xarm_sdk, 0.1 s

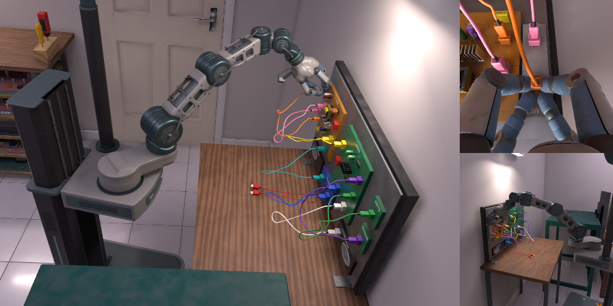R 703 469 356, 71 15 -69, 35 77 53, 16, tips 0 -19 156, 18 0 155, 0 16 156, -16 0 156. Base. Camera 527 -919 1068, -9 78 -62, 98 18 9
arm.set_servo_cartesian([703.1, 469.5, 356.2, 142.3, 29.8, 134.4])
arm.set_gripper_position(84)
arm.move_thumb(0.0, -19.1, 155.9)
arm.move_index(18.1, 0.0, 155.4)
arm.move_middle(0.0, 15.8, 155.7)
arm.move_ring(-16.0, 0.0, 155.9)
base.move(0.0, 0.0, 0.0)

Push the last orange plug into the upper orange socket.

arm.set_servo_cartesian([710.8, 470.3, 353.2, 141.8, 29.9, 134.1])
arm.set_gripper_position(101)
arm.move_thumb(0.0, -3.8, 148.1)
arm.move_index(-5.5, 0.0, 141.6)
arm.move_middle(0.0, 35.8, 162.2)
arm.move_ring(-34.0, 0.0, 162.4)
base.move(0.1, 0.0, 0.0)
